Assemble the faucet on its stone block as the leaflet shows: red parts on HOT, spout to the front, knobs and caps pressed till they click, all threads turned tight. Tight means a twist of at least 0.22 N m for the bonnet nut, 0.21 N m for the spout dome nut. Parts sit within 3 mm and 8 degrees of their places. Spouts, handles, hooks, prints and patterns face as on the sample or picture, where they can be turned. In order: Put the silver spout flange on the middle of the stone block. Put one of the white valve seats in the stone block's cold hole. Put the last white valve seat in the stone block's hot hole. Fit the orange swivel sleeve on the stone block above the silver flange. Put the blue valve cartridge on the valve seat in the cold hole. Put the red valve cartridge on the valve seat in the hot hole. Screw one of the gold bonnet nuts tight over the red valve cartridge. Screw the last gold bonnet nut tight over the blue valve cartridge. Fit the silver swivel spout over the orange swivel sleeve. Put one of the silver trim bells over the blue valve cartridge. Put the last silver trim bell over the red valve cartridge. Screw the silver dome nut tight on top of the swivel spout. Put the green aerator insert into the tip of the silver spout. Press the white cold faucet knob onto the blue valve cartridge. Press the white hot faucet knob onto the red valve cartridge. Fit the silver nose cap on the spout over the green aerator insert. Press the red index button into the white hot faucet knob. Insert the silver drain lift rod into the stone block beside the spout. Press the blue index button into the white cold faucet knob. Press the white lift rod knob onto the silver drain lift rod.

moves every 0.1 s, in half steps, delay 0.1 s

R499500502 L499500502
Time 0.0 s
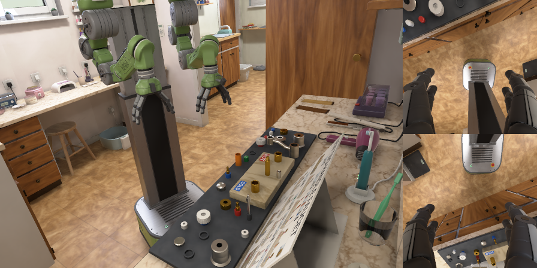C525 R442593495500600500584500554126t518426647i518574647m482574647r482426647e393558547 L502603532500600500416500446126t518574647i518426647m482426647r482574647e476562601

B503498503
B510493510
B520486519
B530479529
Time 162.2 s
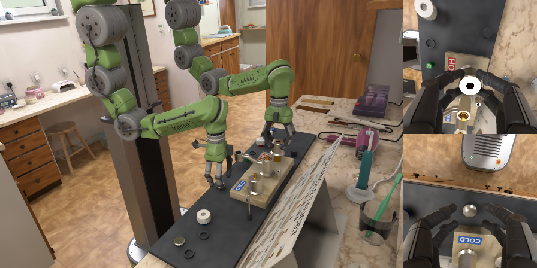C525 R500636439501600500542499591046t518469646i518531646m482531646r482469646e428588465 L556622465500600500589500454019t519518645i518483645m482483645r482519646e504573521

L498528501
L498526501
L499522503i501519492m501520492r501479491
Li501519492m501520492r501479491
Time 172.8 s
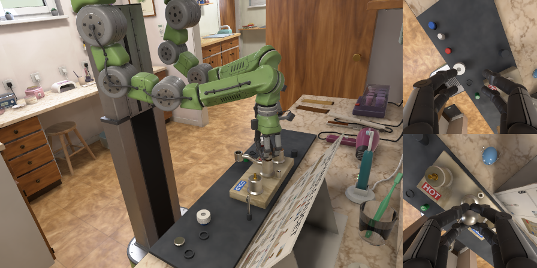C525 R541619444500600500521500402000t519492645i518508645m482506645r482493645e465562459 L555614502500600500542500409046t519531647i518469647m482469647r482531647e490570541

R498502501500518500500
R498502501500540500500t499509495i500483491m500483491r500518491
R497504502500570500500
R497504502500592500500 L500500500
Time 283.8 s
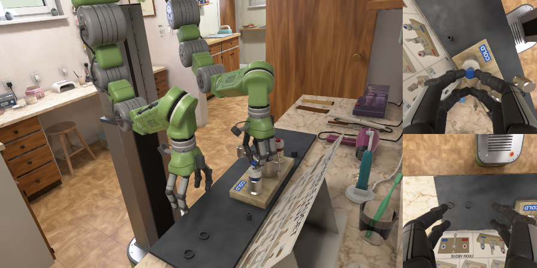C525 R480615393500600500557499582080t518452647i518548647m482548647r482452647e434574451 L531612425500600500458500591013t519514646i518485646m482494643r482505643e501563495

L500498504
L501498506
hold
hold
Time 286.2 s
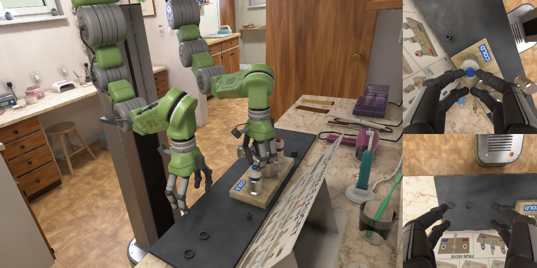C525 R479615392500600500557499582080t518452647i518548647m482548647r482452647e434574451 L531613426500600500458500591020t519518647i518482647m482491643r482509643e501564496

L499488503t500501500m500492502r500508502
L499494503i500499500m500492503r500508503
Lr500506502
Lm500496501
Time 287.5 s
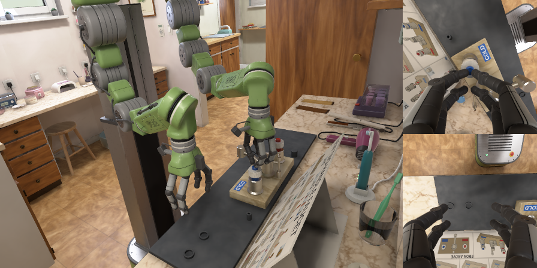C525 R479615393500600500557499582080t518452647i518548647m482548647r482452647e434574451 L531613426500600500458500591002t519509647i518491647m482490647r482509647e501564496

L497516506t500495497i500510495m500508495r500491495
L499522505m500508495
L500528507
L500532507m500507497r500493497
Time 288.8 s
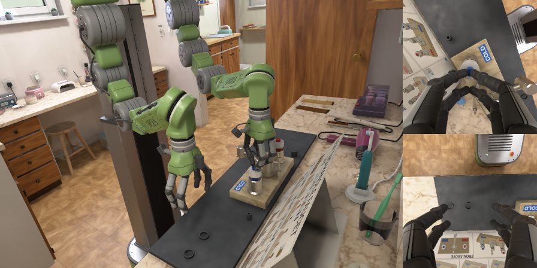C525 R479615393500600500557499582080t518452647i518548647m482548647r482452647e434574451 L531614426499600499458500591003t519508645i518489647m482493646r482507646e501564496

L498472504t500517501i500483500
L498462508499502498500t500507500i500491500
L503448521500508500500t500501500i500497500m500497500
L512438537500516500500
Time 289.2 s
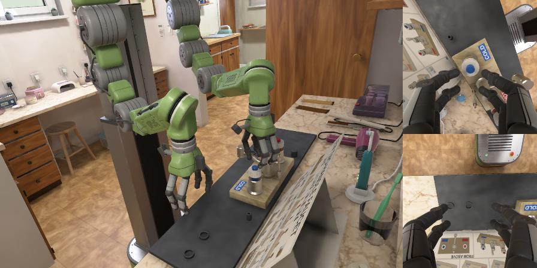C525 R479615392500600500557499582080t518452647i518548647m482548647r482452647e434574451 L531610426500600500458500591041t519529647i518472647m482473647r482526647e501563496

L523460565500528500500r500501500
L533490590500538500500
L536512604503542501500
L535520606502544499500
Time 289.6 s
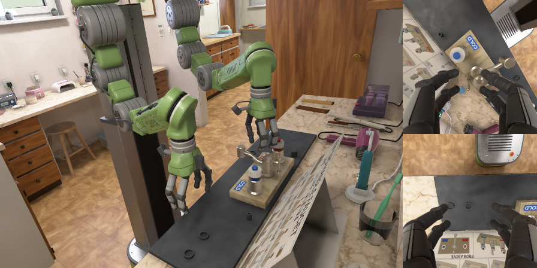C525 R479615392500600501557499582080t518452647i518548647m482548647r482452647e434574451 L535602438500600499475501597040t519528647i518472647m482472647r482528647e501563504

L534524605502546499500
L534524605503546501500
L536524604503544501500
L536526604502544499500
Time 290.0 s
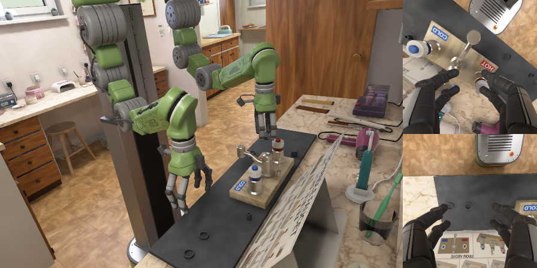C525 R479615393500600500557499582080t518452647i518548647m482548647r482452647e434574451 L543606459500600499507501600040t519528647i518472647m482472647r482528647e500567519

L536526604502546499500
Re502502499 L534526605503544501500e482500554
L534524605503544501500
L536524604502544499500
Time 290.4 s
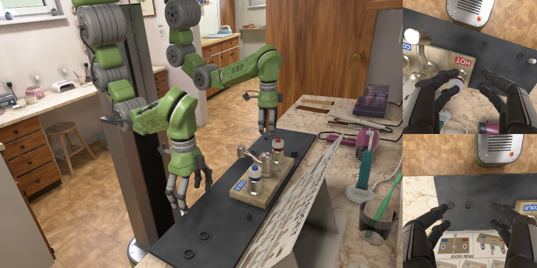C525 R480615393500600500557499582080t518452647i518548647m482548647r482452647e434574451 L550611480500600500538500592040t519528647i518472647m482472647r482528647e496569531

L535524602500544500500
L535524602500544500500
L535524602502544499500
L532524601502544499500
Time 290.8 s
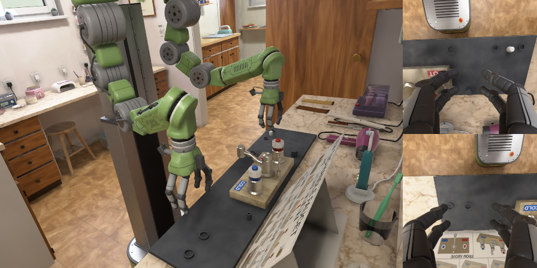C525 R479615393500600500557499582080t518452647i518548647m482548647r482452647e434575451 L558616501499600499566501576040t519528647i518472647m482472647r482528647e493570540

L533528598502544499500
L531536595502542499500
L525554576502534499500
L517568555501522497500
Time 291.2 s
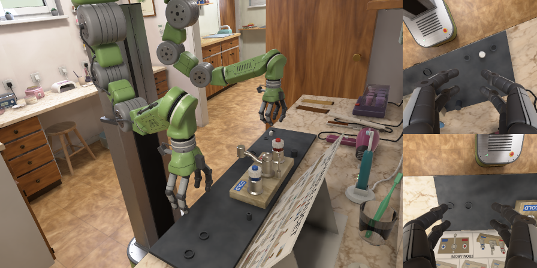C525 R480615393500600500557499582080t518452647i518548647m482548647r482452647e434575451 L565623522499600499586501552040t519528647i518472647m482472647r482528647e492570544

L510562529501512497500
L503542510
L498520501
L497506499
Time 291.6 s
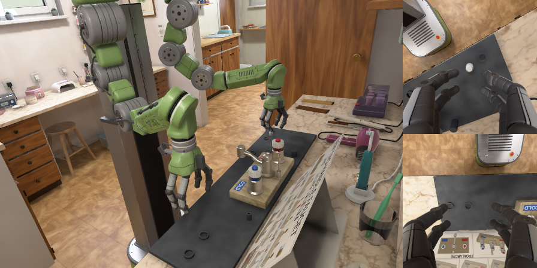C525 R480615393500600500557500582080t518452647i518548647m482548647r482452647e434575451 L568634529500600499591501542040t519528647i518472647m482472647r482528647e492574545

hold
hold
hold
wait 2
L497498499
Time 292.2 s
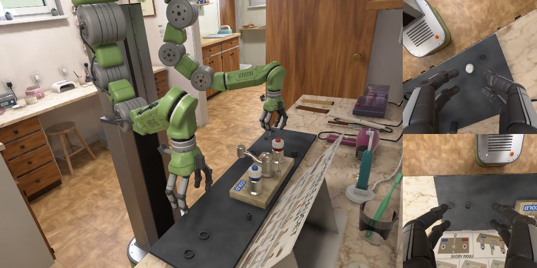C525 R480615393500600500557500582080t518452647i518548647m482548647r482452647e434575451 L568636529500600500591500542040t519528647i518472647m482472647r482528647e492574545

hold
hold
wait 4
L500508500t500495500i500505500m500505500r500495500e503514498
L500516500e503516498
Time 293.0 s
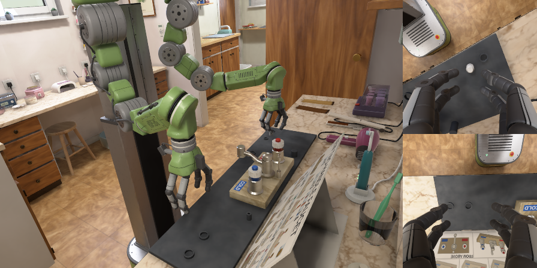C525 R480615393500600500557500582080t518452647i518548647m482548647r482452647e434575451 L568636529500600500591500542040t519528647i518472647m482472647r482528647e492574545

L500524500t500495500i500505500m500505500r500495500e502512499
L498526501t500492498i500512497m500512497r500488497
L498526501t500499500i500502500m500501500r500498500
L498518501
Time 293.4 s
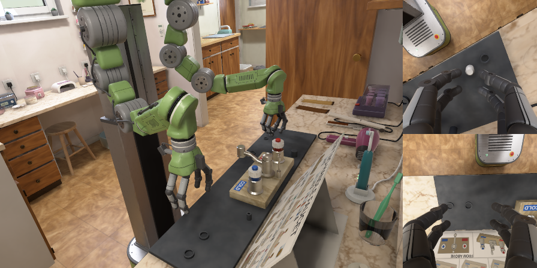C525 R480615393500600500557500582080t518452647i518548647m482548647r482452647e435575451 L568640529500600500591500542026t519521646i518479646m482479646r482521646e492577545

L498510501m500496501r500504501
hold
hold
L498498501
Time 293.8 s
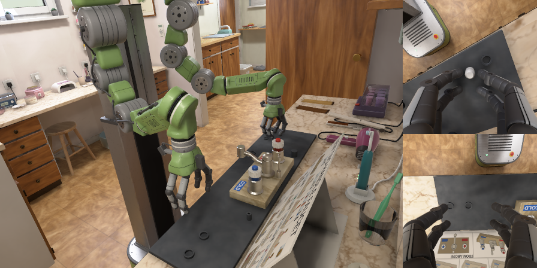C525 R480615393500600500557500582080t518452647i518548647m482548647r482452647e435575451 L568643529500600500591500542027t519522647i518479647m482478647r482522646e492578545

Lt500497500i500503500m500503500r500497500
L498500501t500492500i500508500m500508500r500492500
Lt500495500i500503500m500503500r500497500
Lt500494498i500510497m500509497r500491497
Lt500487495i500520492m500519492r500481492
Lt500480491i500529486m500528487r500472487
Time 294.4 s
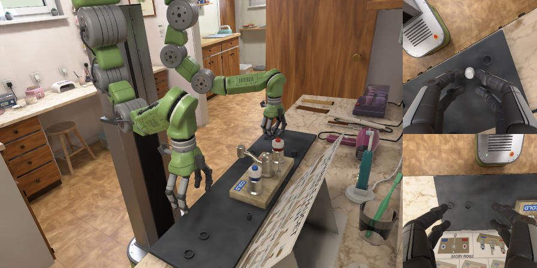C525 R480615393500600500557500582080t518452647i518548647m482548647r482452647e435575451 L568643529500600500591500542016t519515646i518484646m482484646r482516646e492578545

Lt500480491m500522489
Lm500518491
Li500527487
hold
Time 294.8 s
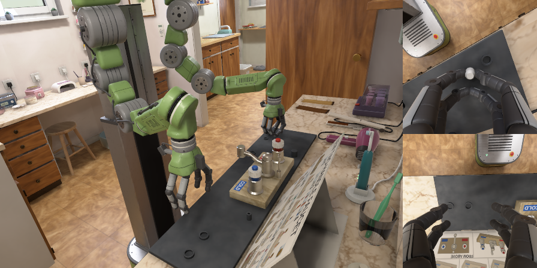C525 R480615393500600500557500582080t518452647i518548647m482548647r482452647e435575451 L568643529500600500591500542011t519513646i518487645m482495642r482505642e492578545

hold
L498488501
L498470501
L500442500
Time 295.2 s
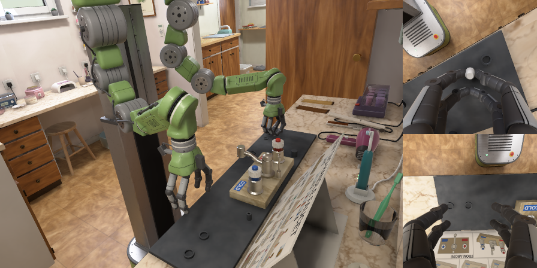C525 R480615393500600500557500582080t518452647i518548647m482548647r482452647e435575451 L568642529500600500591500542011t519513646i518487646m482495643r482505642e492577545

L499416498
L497402486
L494400469
L489418440
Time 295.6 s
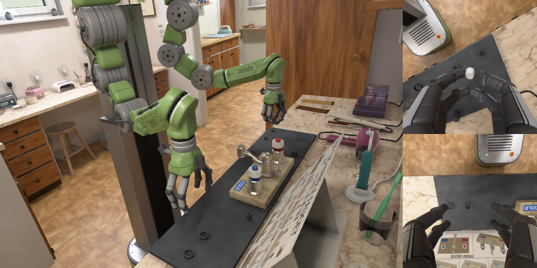C525 R480615393500600500557500582080t518452647i518548647m482548647r482452647e435575451 L567624527501600500591499542011t519513646i518487646m482495643r482505642e492573545

L484442412
L482464395
L481480391
L480488389
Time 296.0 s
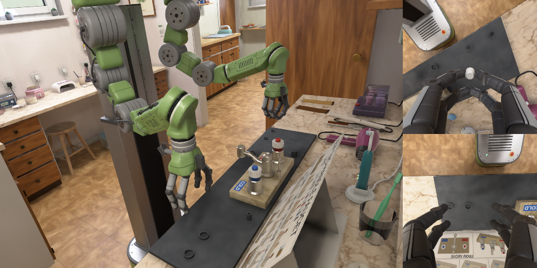C525 R480615393500600500557500582080t518452647i518548647m482548647r482452647e435575451 L565613508501600500591499542011t519513646i518487646m482495643r482505642e496568541

L480488389
L480486389
L480486389
L480488389
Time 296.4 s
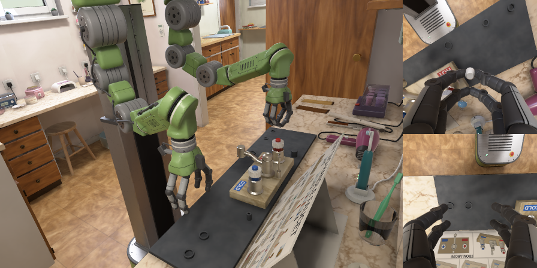C525 R480615393500600500557500582080t518452647i518548647m482548647r482452647e435575451 L561611485500600501591499542011t519513646i518487646m482495643r482505642e501567532

L480488389
L480486389
L480486389e524474429
L481488391e521468428
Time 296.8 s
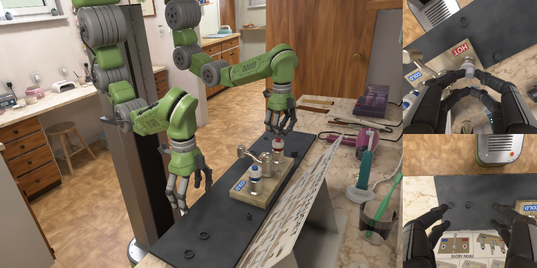C525 R480615393500600500557500582080t518452647i518548647m482548647r482452647e435575451 L557609461500600501591500542011t519513646i518487646m482495643r482505642e506564519

L481488391
L482488395
L485492405
L489506437
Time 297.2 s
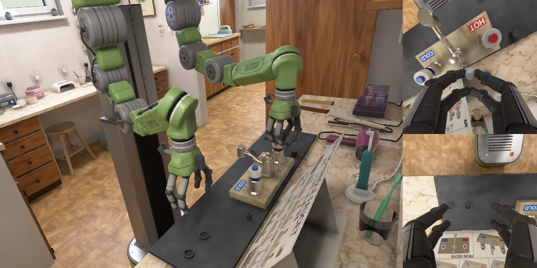C525 R479615393500600500557500582080t518452647i518548647m482548647r482452647e434575451 L553607439500600501591500542011t519513646i518487646m482495643r482505642e510557503

L495518471
L499518494
hold
hold
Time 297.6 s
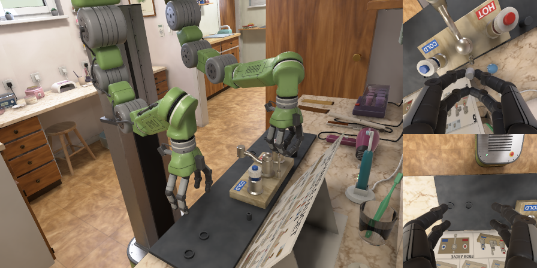C525 R479615392500600500557499582080t518452647i518548647m482548647r482452647e434575451 L552609432500600500591500542011t519513646i518487646m482495643r482505642e511555497

hold
hold
hold
hold
L499498505
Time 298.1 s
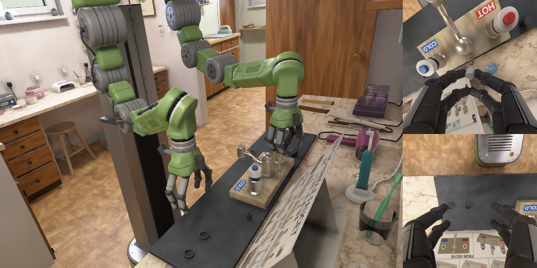C525 R479615392500600500557499582080t518452647i518548647m482548647r482452647e434575451 L552610432500600500591500542011t519513646i518487646m482495643r482505642e511555497

hold
hold
hold
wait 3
L496502514
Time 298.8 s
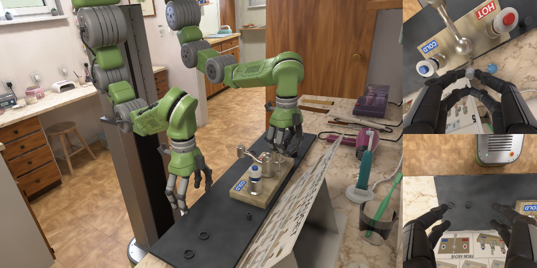C525 R479615393500600500557499582080t518452647i518548647m482548647r482452647e434575451 L552610432500600500591500542011t519513646i518487646m482495643r482505642e511556497

L495504524
L498506520
L499508510
L499510503
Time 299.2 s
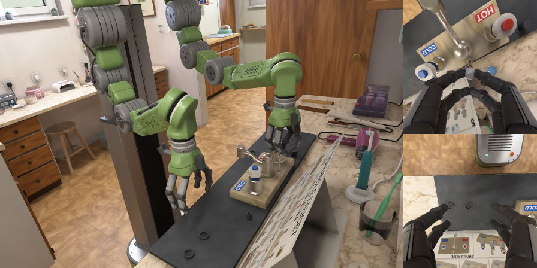C525 R479615393500600500557499582080t518452647i518548647m482548647r482452647e434575451 L552611435500600500591500542011t519513646i518487646m482495643r482505642e510558500

L498510501
L498510501
L499510503
L499508503
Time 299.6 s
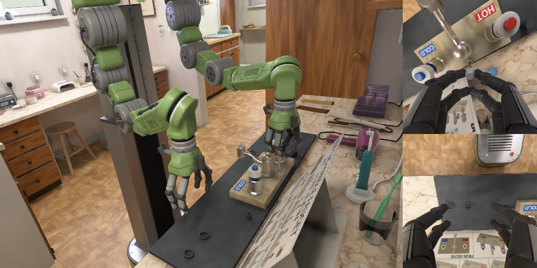C525 R480615392500600500557499582080t518452647i518548647m482548647r482452647e435575451 L552613435500600500591500542011t519513646i518487646m482495643r482505642e510559500

L498508504
L498508504
L498506504
L499506503
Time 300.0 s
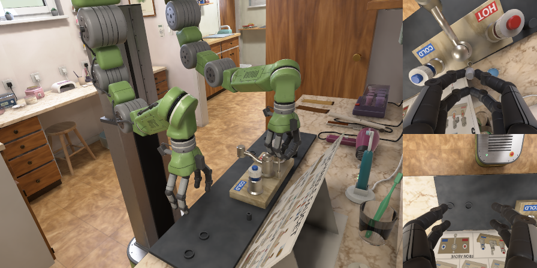C525 R479615393500600500557499582080t518452647i518548647m482548647r482452647e434575451 L551615435500600500591500542011t519513646i518487646m482495643r482505642e509559500

L499508503
L499508503
L498510504
hold
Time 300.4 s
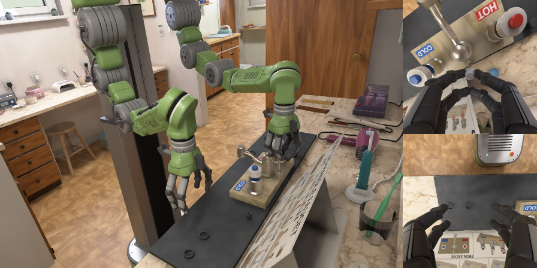C525 R479615393500600500557499582080t518452647i518548647m482548647r482452647e434575451 L551616435500600500591500542011t519513646i518487646m482495643r482505642e509560500

hold
L499502505t500490496i500514494m500509496r500491496
L499496505t500501500i500501500m500501500r500499500
Li500499500m500499500r500501500
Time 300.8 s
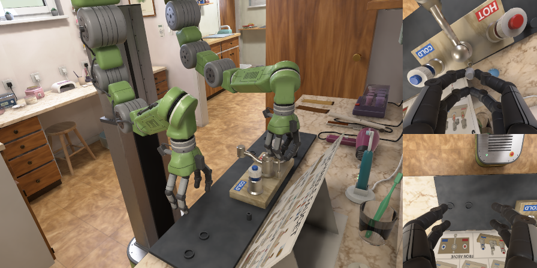C525 R479615393500600500557499582080t518452647i518548647m482548647r482452647e435575451 L551616435500600500591500542012t519514646i518486646m482495643r482506643e509560500

L499496503t500501500i500499500m500499500r500501500
L499486503t500501500i500499500m500498500r500502500
L501476502t500502500i500498500m500498500r500502500
L501470502t500503500
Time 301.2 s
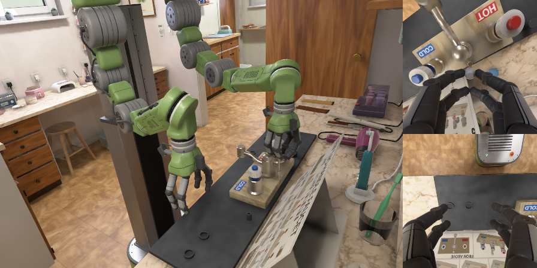C525 R479615393500600500557499582080t518452647i518548647m482548647r482452647e434575451 L551614435500600500591500542016t519516646i518484646m482492643r482508643e509559500

L500472500t500502500
L500482500i500498500m500494501r500506501
Lm500492502r500508502
Lt500501500m500492502r500508502
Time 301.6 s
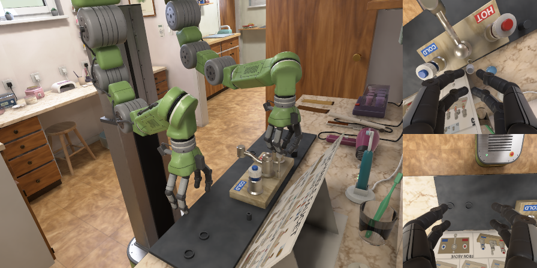C525 R479615393500600500557499582080t518452647i518548647m482548647r482452647e434575451 L552610435500600500591500542021t519518646i518482646m482489644r482512644e510557499

Lm500494502r500506502
Lt500498501i500502501m500500502r500501502
Lt500496500i500504500m500502501r500498501
L500500504t500496500i500505500m500504500r500496500
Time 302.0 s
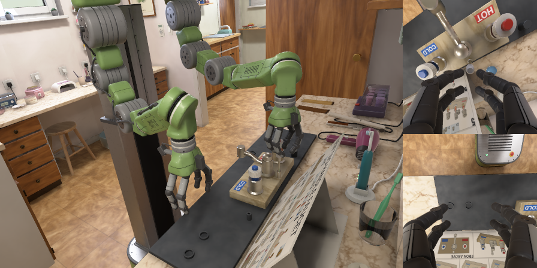C525 R479615393500600500557499582080t518452647i518548647m482548647r482452647e434575451 L552610435500600500591500542020t519518647i518482647m482483647r482518646e510557499

Lt500495500i500506500m500505500r500495500
L499500503t500496500i500505500m500505500r500495500
L498502504t500495500i500505500m500505500r500496500
L498506504t500495500i500506500m500505500r500495500
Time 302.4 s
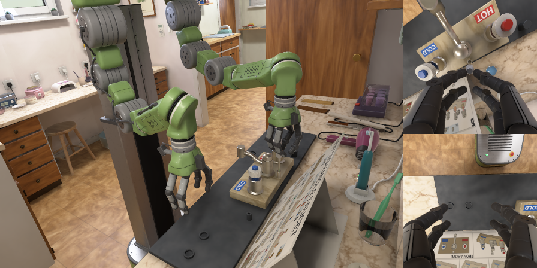C525 R479615393500600500557499582080t518452647i518548647m482548647r482452647e434575451 L552610435500600500591500542008t519512646i518488647m482488647r482512647e510557499

L498510504t500495500i500505500m500505500r500495500
L499512503t500495500i500506500m500505500r500495500
L500514504t500495500i500501500m500504500r500495500
L499522505t500494497i500510496m500508496r500492496
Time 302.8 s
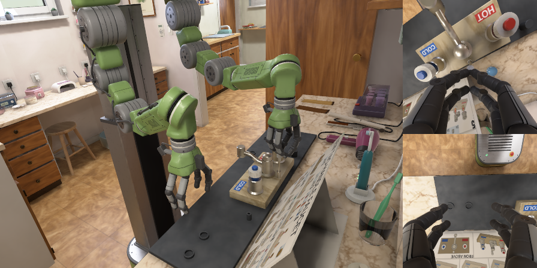C525 R479615393500600500557499582080t518452647i518548647m482548647r482452647e434575451 L552611435500600500591500542000t519508647i518492647m482493647r482508647e510558499

L499528505
L498532508
L498534508i500510496
L500536507
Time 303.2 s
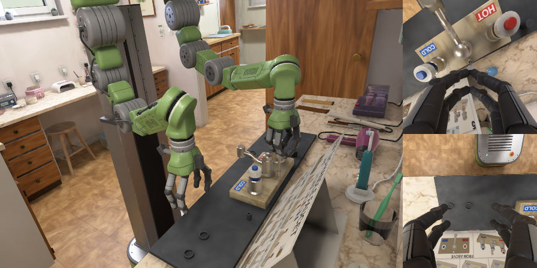C525 R479615393501600500557499582080t518452647i518548647m482548647r482452647e435575451 L551612434501600499591500542000t519508646i518492646m482494646r482506646e510558499

hold
L499536510
hold
hold
L498526508
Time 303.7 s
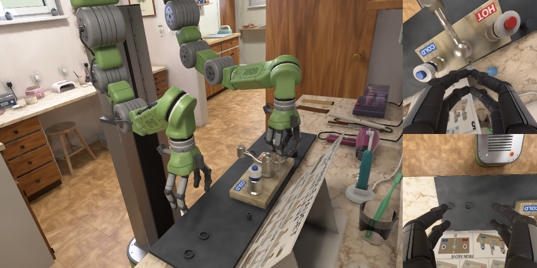C525 R479615393501600500557499582080t518452647i518548647m482548647r482452647e435575451 L551612434501600500591500542000t519507645i518491646m482494646r482506646e510558499

L500514507
L501506506
L500498504
L499492505
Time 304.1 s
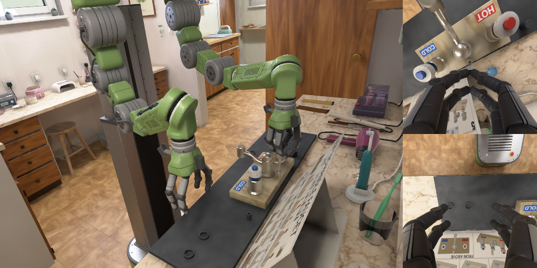C525 R480615392500600500557499582080t518452647i518548647m482548647r482452647e435575451 L552612434500600500591500542000t519507646i518492646m482494646r482506646e510558499

L499490505
L498492504
Lt500495498i500508497m500508497r500493497
Lt500494497i500509496m500509496r500491496
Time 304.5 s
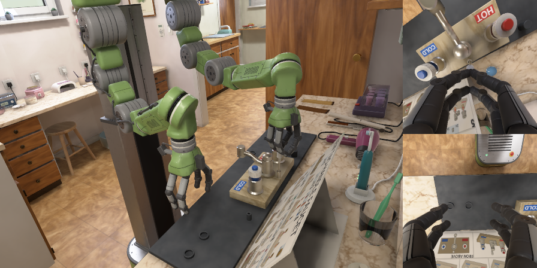C525 R479615393500600500557499582080t518452647i518548647m482548647r482452647e435575451 L552610435500600500591500542000t519507646i518494646m482494646r482506646e510558499

Lt500493497i500511495m500510495r500490495
Lt500492496i500512494m500512494r500488494
Lt500491496i500513494m500513494r500487494
Lt500490496i500514493m500514493r500486494
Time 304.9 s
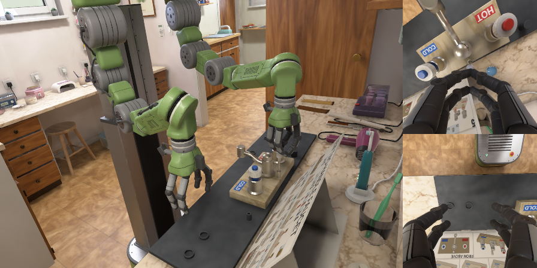C525 R480615392500600500557499582080t518452647i518548647m482548647r482452647e435575451 L552611435500600500591500542000t519506646i518495646m482495646r482506645e510558499

Lt500495498i500508497m500507497r500493497
L499496503t500498499i500504498m500503498r500497498
L499490503t500505500i500496500m500496500r500504500
L500484500t500514501i500485501m500486501r500514501
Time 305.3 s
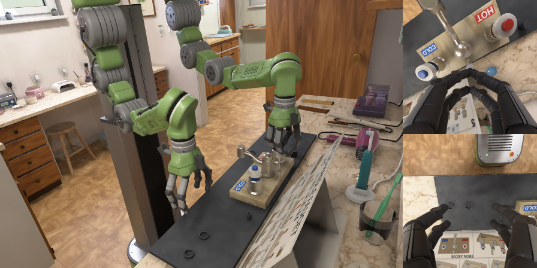C525 R479615393500600500557499582080t518452647i518548647m482548647r482452647e434575451 L552610435500600500591500542000t519507646i518494646m482494646r482507646e510558499

L501480497t500517501i500481501m500482501r500518501
L503480494
L503484494i500492500r500508500
L502488496
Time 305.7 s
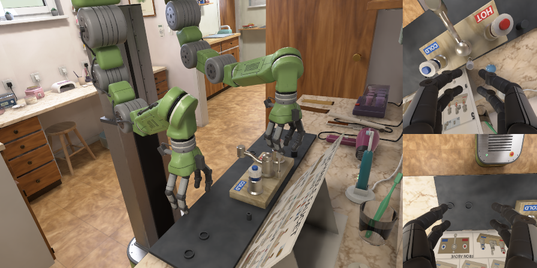C525 R479615393500600500557499582080t518452647i518548647m482548647r482452647e434575451 L552607433500600500591500542031t519524647i518477647m482478647r482523646e510556498

Lm500499500r500500501
Lr500499500
Lt500499500r500499500
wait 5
L499486503t500504500i500497500m500496500r500504500
L496474509t500510500i500491500m500491500r500510500
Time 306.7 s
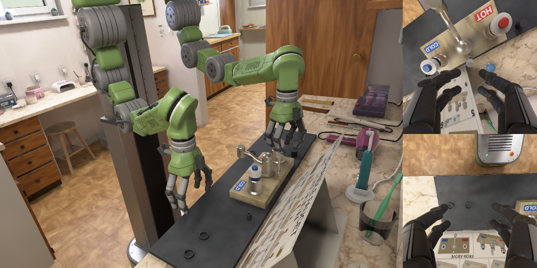C525 R479615393500600500557499582080t518452647i518548647m482548647r482452647e434575451 L552606433500600500591500542032t519524647i518476647m482476647r482524647e511555497

L486468531t500515500i500486500m500486500r500515500
L474472559t500517500i500483500m500483500r500517500
L463482584t500515500i500484500m500484500r500516500
L457492598
